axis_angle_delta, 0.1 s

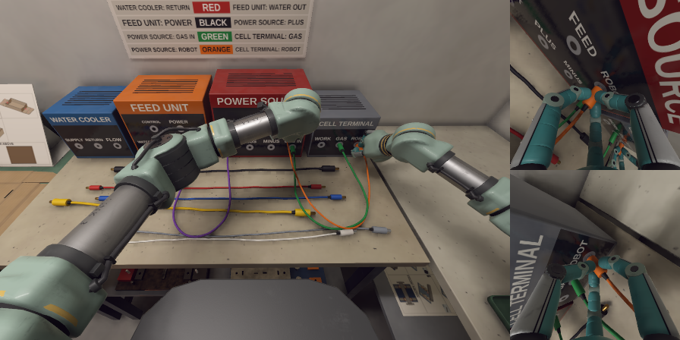R 674 -366 70, 75 1 -66, -66 0 -75, 9, tips 0 -8 143, 14 7 146, -13 6 146. L 675 -99 140, 73 -1 -68, 68 0 73, 10, tips 0 8 142, 13 -7 145, -14 -7 145. Base. Head 0 45. Camera 105 -3 528, 71 0 -70, 0 -100 0

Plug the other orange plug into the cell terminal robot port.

right position: 0.3 0.0 0.0; rotation: 0.21 -0.94 -0.27 0.1; gripper: 0.0; thumb: 0.0 0.0 0.0; index: -0.3 -0.1 -0.1; middle: 0.3 -0.2 -0.1
left position: 0.4 0.2 0.0; rotation: 0.41 -0.69 0.60 0.2; gripper: 0.0; index: -0.2 0.1 -0.1; middle: 0.2 0.1 -0.1
base: 0.0 0.0 0.0
